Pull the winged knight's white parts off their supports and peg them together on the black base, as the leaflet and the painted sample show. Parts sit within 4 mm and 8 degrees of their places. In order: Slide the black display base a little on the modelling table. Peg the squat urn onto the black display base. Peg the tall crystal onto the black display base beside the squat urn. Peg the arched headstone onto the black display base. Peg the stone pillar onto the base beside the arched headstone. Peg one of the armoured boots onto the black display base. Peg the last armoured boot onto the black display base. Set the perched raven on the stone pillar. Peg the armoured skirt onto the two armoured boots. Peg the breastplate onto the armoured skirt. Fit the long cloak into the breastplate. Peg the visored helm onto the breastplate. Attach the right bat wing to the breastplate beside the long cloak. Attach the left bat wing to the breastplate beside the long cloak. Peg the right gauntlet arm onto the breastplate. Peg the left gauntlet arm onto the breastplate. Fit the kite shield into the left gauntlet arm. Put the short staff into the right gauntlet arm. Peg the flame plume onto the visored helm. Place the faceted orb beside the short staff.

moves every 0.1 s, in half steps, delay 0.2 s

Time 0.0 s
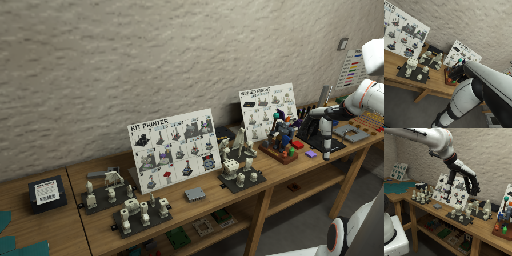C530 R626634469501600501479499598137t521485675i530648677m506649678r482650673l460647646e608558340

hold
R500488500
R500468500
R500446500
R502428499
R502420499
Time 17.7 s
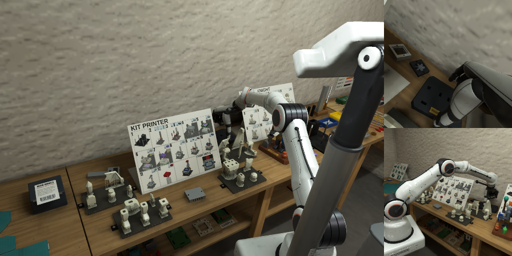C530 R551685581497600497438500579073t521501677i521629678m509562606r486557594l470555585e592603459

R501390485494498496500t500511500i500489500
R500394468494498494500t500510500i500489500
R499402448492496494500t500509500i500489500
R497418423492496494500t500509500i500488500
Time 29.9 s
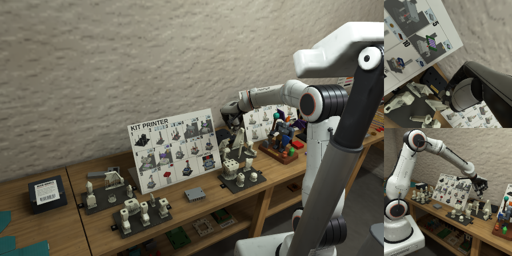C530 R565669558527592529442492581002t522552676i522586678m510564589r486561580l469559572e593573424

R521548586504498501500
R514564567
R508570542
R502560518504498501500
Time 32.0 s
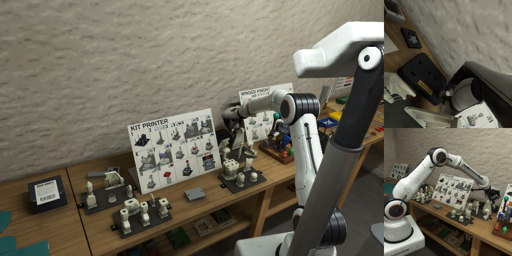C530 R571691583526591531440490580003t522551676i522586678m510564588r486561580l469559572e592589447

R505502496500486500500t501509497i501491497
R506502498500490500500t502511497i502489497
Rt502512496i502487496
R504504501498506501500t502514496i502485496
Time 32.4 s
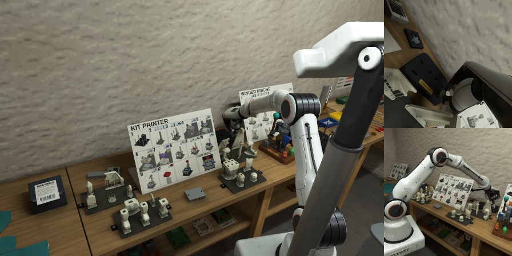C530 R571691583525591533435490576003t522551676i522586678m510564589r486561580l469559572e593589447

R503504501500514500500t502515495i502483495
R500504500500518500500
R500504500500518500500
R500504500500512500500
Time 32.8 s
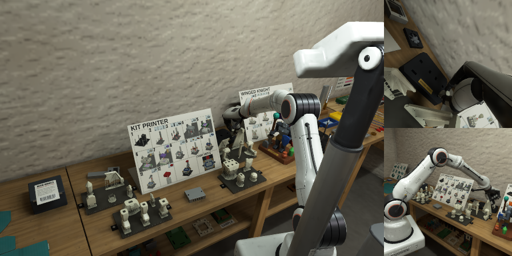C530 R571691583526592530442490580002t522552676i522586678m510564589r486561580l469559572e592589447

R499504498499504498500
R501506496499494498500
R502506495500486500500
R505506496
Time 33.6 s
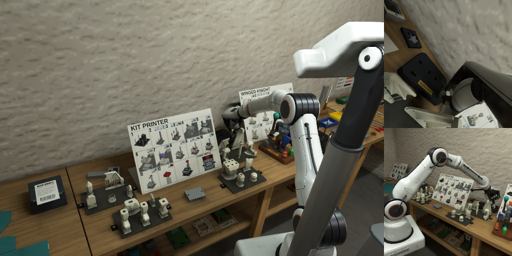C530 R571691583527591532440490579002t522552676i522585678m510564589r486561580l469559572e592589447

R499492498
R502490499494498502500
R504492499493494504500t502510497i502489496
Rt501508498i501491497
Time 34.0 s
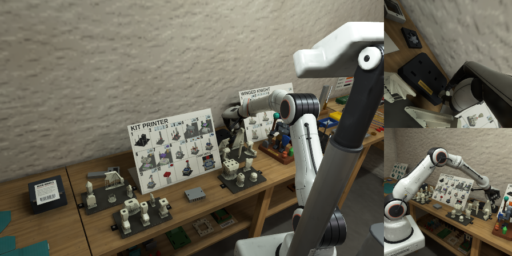C530 R571691583526592530440491579002t522551676i522585678m510564589r486561580l469559572e592589447

Rt501510497i502489496
Rt501508498i501491498
Rt501506498i501494498m500500499
hold
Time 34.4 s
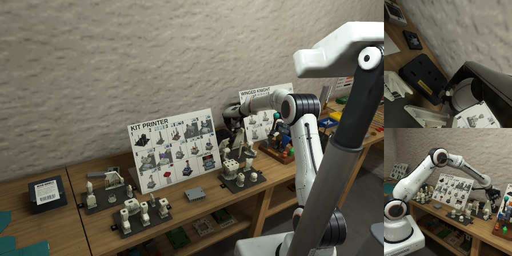C530 R571690583524593528438492578003t522551676i522585677m510564589r486561580l469559572e593590448

R501498497499498498500i501493498
hold
R501500497
R501502497
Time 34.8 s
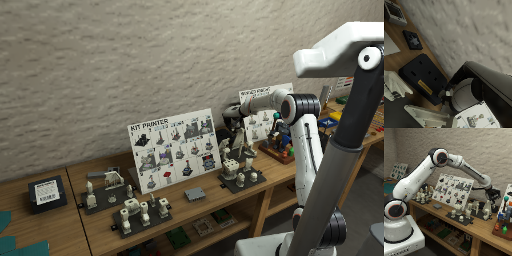C530 R571690583524593528438493578003t522551676i522586678m510564588r486561580l469559572e593590448

R500502500
hold
R497500499
R499500496501498497500
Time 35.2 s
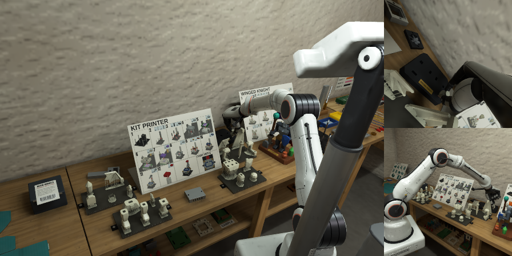C530 R571691583525593528437493578003t522551676i522586678m510564588r486561580l469559572e593590448

R502502493499492498500
R504500492500486500500
R507500496t500507499i501492498m499500501
R508500499t500509498i501490497
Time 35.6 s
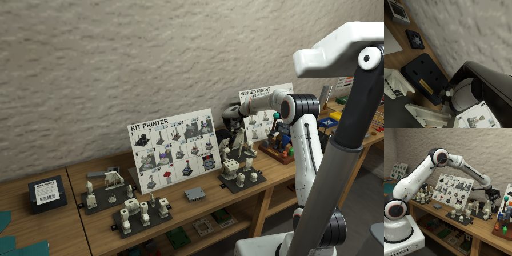C530 R571691582524592530433494574003t522551676i522586678m510564588r486561580l469559572e594590448

R504500501498510501500t500506498i501493498
R501502502498520501500
R499500503500522500500t500507498i501491498
R499498503502514499500t501510498i502489497
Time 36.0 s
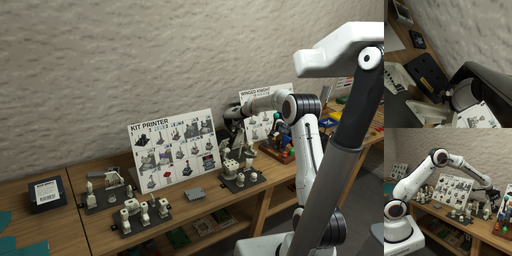C530 R572692583525593528438494578003t522551676i522586678m509564589r486561580l469559572e593590448

R497496503t501511497i502488496
R497498499501494497500t501510497i501490497
R499498496502486499500t501506498i501494498
Rt502509498i501492498
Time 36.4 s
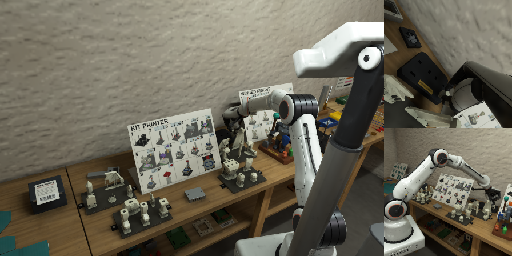C530 R571692583527593527441494581003t522550676i522585677m509564589r486561580l469559572e592590448

R501498497500496500500t501510497i501490497
R501500497t501509498i501492498
Rt501506498i501493498
R502500499501500502500
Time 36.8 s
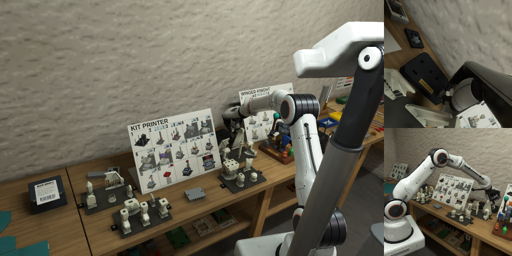C530 R571692583526592528437494578003t522551676i522586678m509564589r486561580l469559572e593590448

hold
hold
hold
R499502498
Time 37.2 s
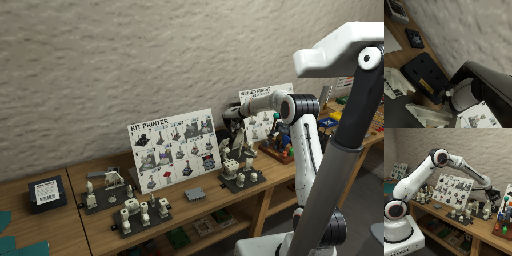C530 R571692583525592529437493578004t522550676i522586678m509564589r486561580l469559572e593590448

R499506498
R501510497
R502508499
R502504499
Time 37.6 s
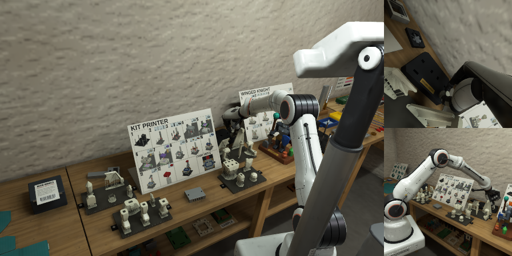C530 R571694583525593528437493578004t522550676i522586678m509564589r486561580l469559572e593591449

Rt501507498
Rt501509498i501491497
Rt501511497i501489496
Rt501509498i501491498
Rt501503499i501497499
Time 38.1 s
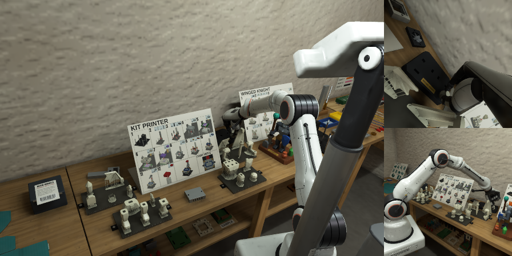C530 R571694583525592529437493578003t522551676i522585677m509564589r486561580l469559572e593591449

R500498500t500499500i500501500
Rt500498500i500501500
R501498497t500498500i499502500
R501496497t500497500i499503500
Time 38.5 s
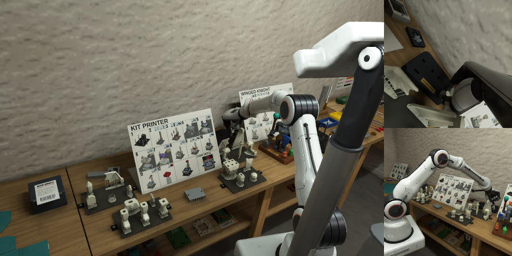C530 R571694583525593528437493578005t522549676i522587678m509564589r486561580l469559572e593591449

Rt500492500i499506500m500499502r500499502l500499502
Rt500490500i500507500m500501505r500500505l500500504
Ri500504500m500500507r500497508l501497507
Ri500502500m500496508r500499504l501499504
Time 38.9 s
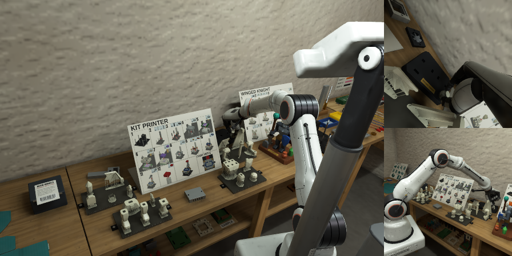C530 R571694583525592529437493578013t521544676i522592678m509564590r486560581l468559574e593591449

Rm500498509r500496506l501498506
R501494497m500500507r500497505l501498504
R501476497m500502505l501498504
R501452497m500500503r500500503l501500502
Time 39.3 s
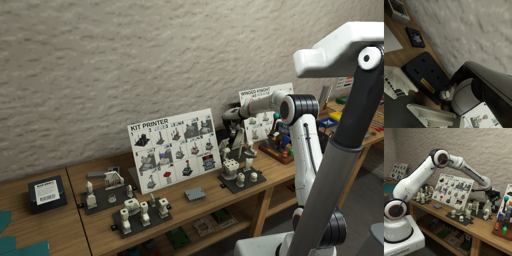C530 R571694583525592529437493578019t521538676i522596678m509562602r486556590l469556582e593591449

R501426497500498500500r500501502
R501412496
R498400488500496500500l500500501
R493396473498494501500
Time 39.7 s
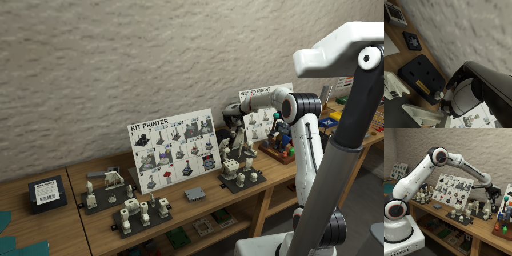C530 R571682583525592529437493577020t521538676i522595678m509562605r486556593l470555584e594587444

R486404452498494501500
R479422431498494501500m500500501
R472448412498492501500
R468470399497492499500
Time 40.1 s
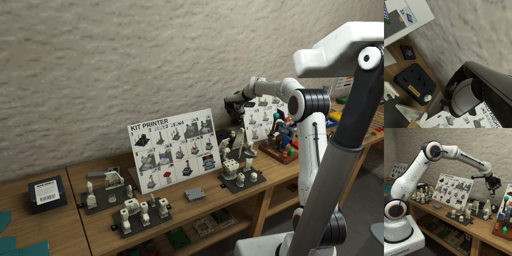C530 R568660573523592530433493574020t521538676i522595678m509561605r486557594l469555585e595578433

R466490393497492499500
R464502394498492501500
R463510397496492501500
R458512396496492499500
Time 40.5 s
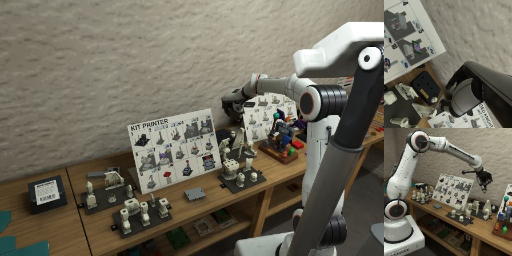C530 R561656552522592532429492570019t521538676i522595678m509561606r486557594l469555585e596569414

R454512397496490499500
R448510402496490501500
R441512406496490501500
R436514410498490501500
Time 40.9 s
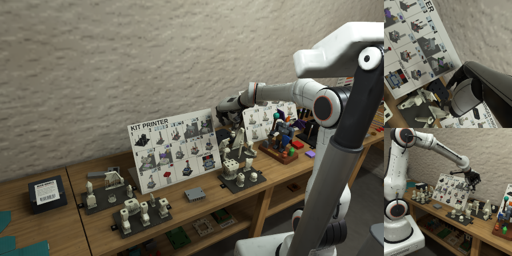C530 R552658533520592533425493565019t521538676i522595678m509561606r486557594l469555585e598565399

R429516414498490501500
R422516421496490501500
R418514427496490501500
R415516430496490501500
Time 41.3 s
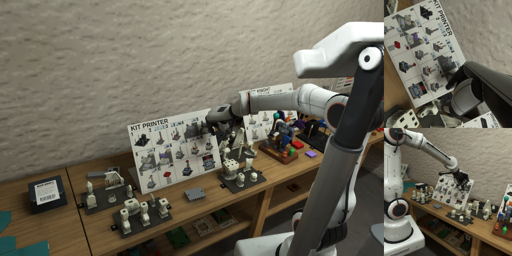C530 R535661512517593534420493559019t521538676i522595678m509561606r486557594l469555585e600564390

R414516432498490501500
R412516433498490501500
R412516433498490501500
R412516433499490503500
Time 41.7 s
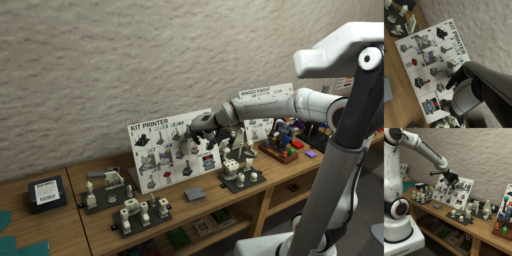C530 R516665498515593534416494553019t521538676i522595678m509561606r486557594l469555585e599564390

R412516433499490503500
R412514433499490503500
R412516435497490503500
R414514439497490503500
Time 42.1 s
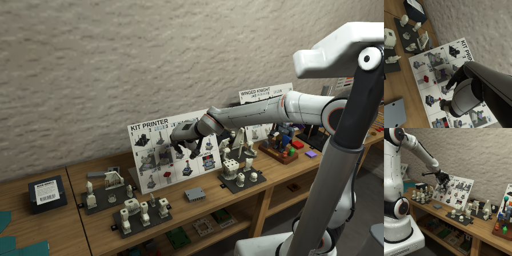C530 R499668485513593535413494548019t521538676i522595678m509561606r486557594l469555585e594565392

R410514442499488503500
R406514447498490501500
R404512454498490501500
R400510462499490503500
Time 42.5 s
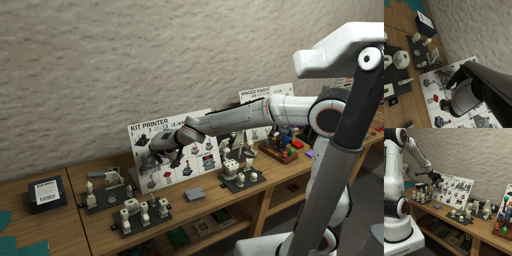C530 R476672471510593535409494541019t521538676i522595678m509561606r486557594l469555585e584566395

R399510469499490504500
R397510476499492503500
R396508485499492503500
R393506490499490504500
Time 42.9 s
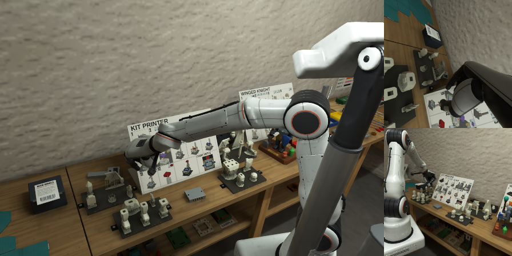C530 R456674464508593535407495536019t521538676i522595678m509561606r486557594l470555585e569571399

R394506494499492504500
R395504496501492504500
R393506496501492504500
R398506497499494503500
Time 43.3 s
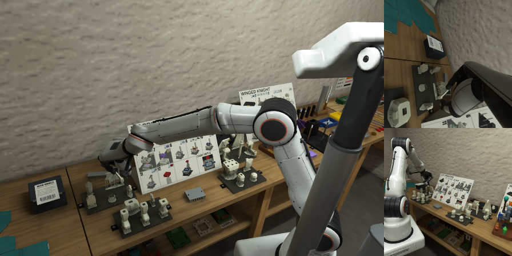C530 R430676461506594535405495530019t521538676i522595678m509561606r486557594l470555585e552581403

R415508497499494503500
R430508500501494504500
R454508501
R473506501
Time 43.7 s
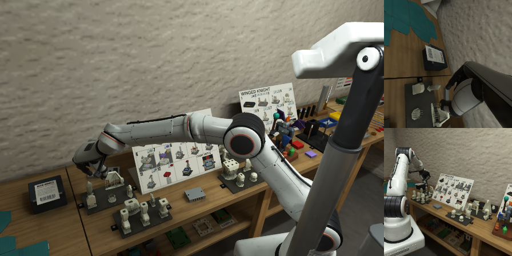C530 R410678461505594534404496526019t521538676i522595678m509561606r486557594l469555585e537595405

R490502501
R498498501
hold
hold
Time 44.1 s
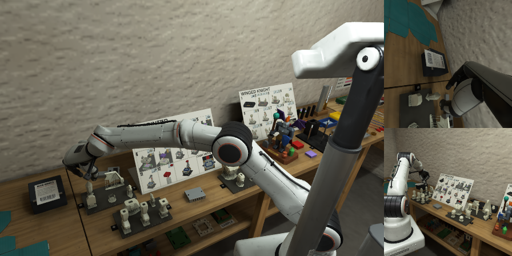C530 R406680461504594535403494526019t521538676i522595678m509561606r486557594l469555585e535598405

hold
hold
R503496501
hold
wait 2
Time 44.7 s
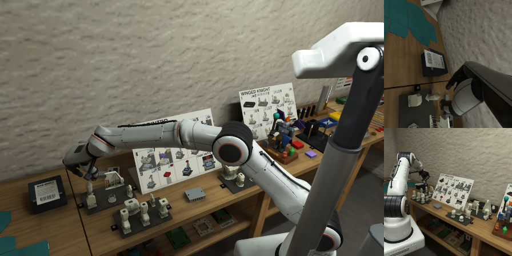C530 R406680461503594535403494525019t521538676i522595678m509561606r486557594l469555585e535598406

R503514501
R503530501
R503548501
R502552499
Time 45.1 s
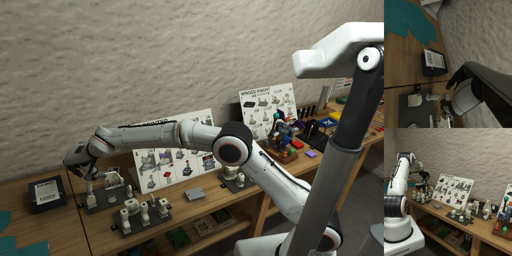C530 R406683461503594535403494525019t521538676i522595678m509561606r486557594l469555585e534599406

R502546499
R502534499
R502516499
hold
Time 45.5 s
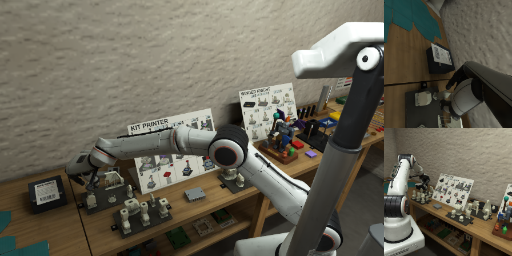C530 R406693461503594535403494525019t521538676i522595678m509561606r486557594l469555585e532602407

hold
Rt500501500i500498500
Rt500504500i500496500
hold
Ri500496500
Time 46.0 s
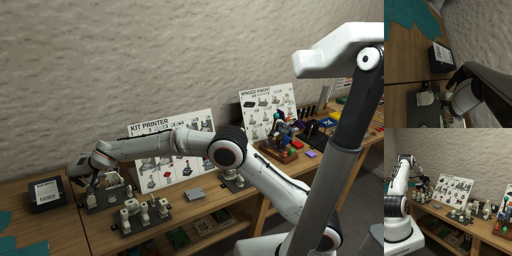C530 R406694461503594535403494525016t521540676i522593678m509561606r486557594l470555585e532602407

Rt500503500i500496500
Ri500496500
Rt500503500i500496500
Rt500503500i500495500
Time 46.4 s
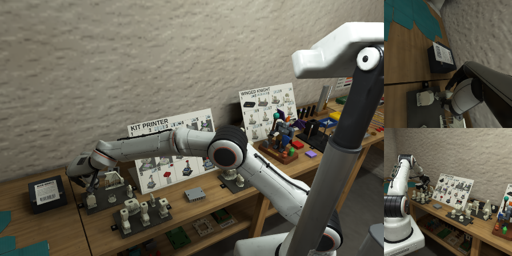C530 R406694461503594535403494525010t522544676i522588678m509561606r486557594l470555585e532602407

Ri499500500
Ri500496499m500500499l501500499
Rt501508498i502490497m500500496r500501497l501501497
Rt501515496i503484495m500499495r500500496l501501496
Rt501516495i503483494m500500495r500500496l501501496
Rt501516495i502483494m500500495r500500496l501501496
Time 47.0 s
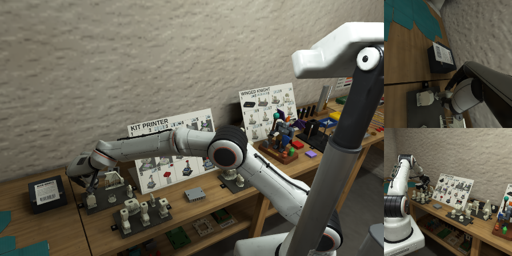C530 R406694461503594535403494525007t522546676i522586678m509562602r486557591l470556582e532602407

Rm500500495r500500496l501501497
Rm500500496r500501496l500500497
Ri503483495m500500496r500501496l500500497
Rm500500496r500501496l500501497
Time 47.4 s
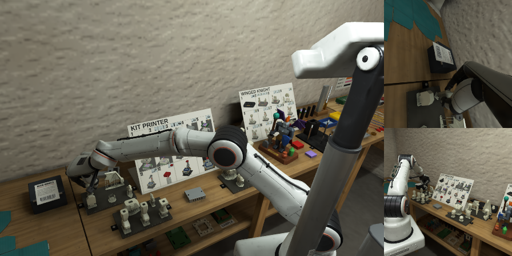C530 R406694461503594535403494525007t522546676i522586678m509562596r486557585l470557577e532602407

Rm500500496r499501496l500501497
Rm500501496r499501497l500501497
R503498497
Rm500502498r500502499l500501499
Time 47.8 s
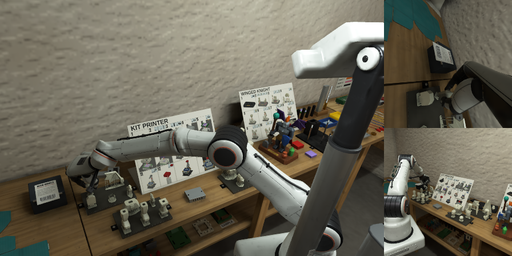C530 R406694461503594535403494525007t522546676i523586678m510562591r486558581l469558574e532602407

hold
hold
R503482497r499502499
R503468497
R501458497
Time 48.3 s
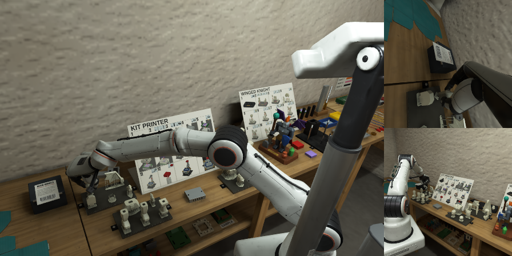C530 R406693461503594535403494525008t522546676i522586678m510564589r486560580l469559573e532602406

R502462499
R502474499
hold
hold
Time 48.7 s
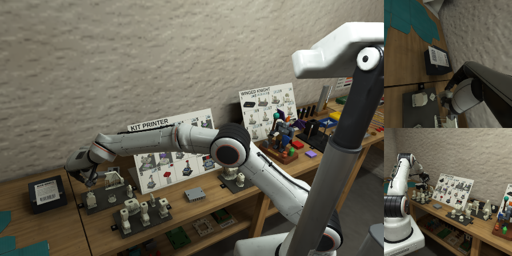C530 R406686461503594535403494525008t522546676i523586678m510564589r485561579l469560573e534600406

hold
R526490502
R552480503
R576474506
R595480506500500500500
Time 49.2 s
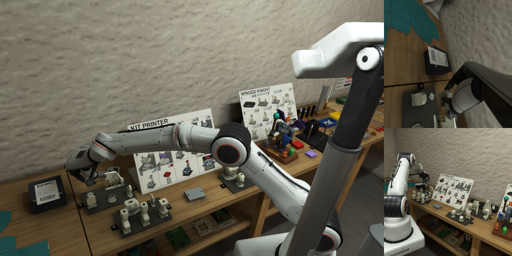C530 R409685461503594535403494525008t522546676i523586678m510564589r485561579l469560573e538595406

R606484508
R609484509
R609486509499500498500
R611486509
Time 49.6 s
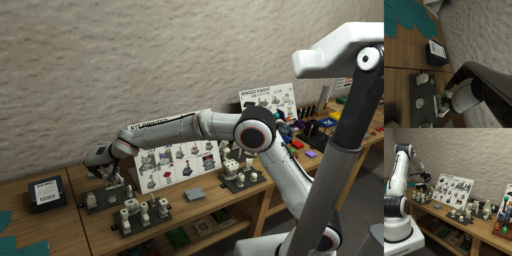C530 R432680463502593536403492525008t522546676i523586678m510564589r485561579l469560573e554580404

R609484516499500498500
R606484521
R606484527499500496500
R605482534
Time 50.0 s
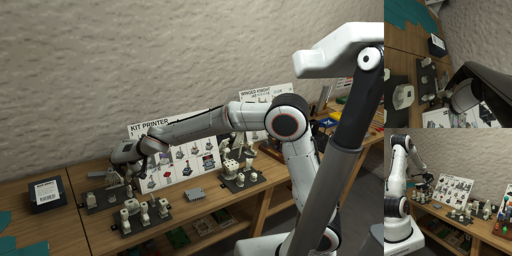C530 R455677466501593536403491524008t522546676i523586678m510564589r485561579l469560573e571571400

R601478542499500498500
R596478547
R590476554499498498500
R583476558
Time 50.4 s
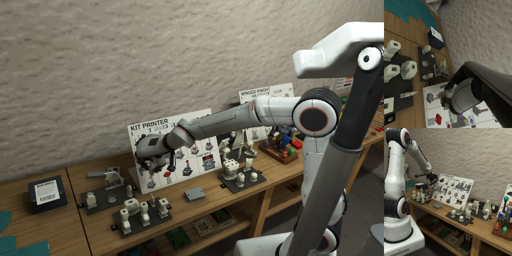C530 R477673475501593536403491524008t522546676i523586678m510564589r485561579l469560573e586566397

R581476565
R583476569
R583474569501500497500
R585474570502498499500
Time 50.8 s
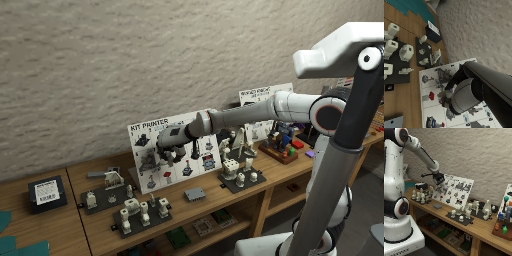C530 R492669486501593536403492523008t522546676i523586678m510564589r485561579l469560573e593565395

R585474570
R585474570
R583476569501500497500t502516496
R582476567
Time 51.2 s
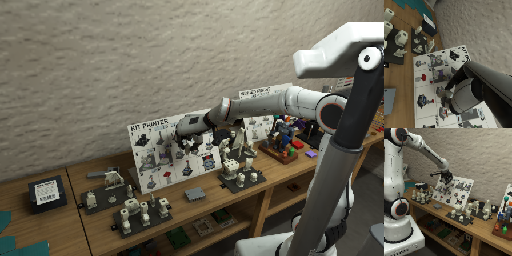C530 R510663502500593537403492522008t522546676i523586678m510564589r485561579l469560573e596565396

R583476569501500497500
R583476571
R578478575
R573476579502500499500
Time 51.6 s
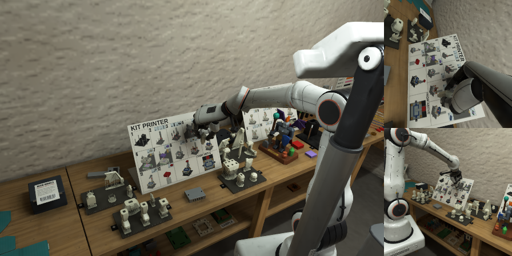C530 R528658517500593537403492521008t522546676i523586678m510564589r485561579l469560573e597565401

R568478582502498499500
R563480586
R556482589
R551482593
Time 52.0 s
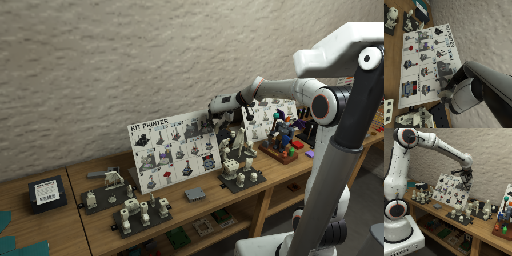C530 R544654534500593537402492520008t522546676i523586678m510564589r485561579l469560573e597568413

R545482595502500499500
R539484597
R536484600
R534486600503500501500
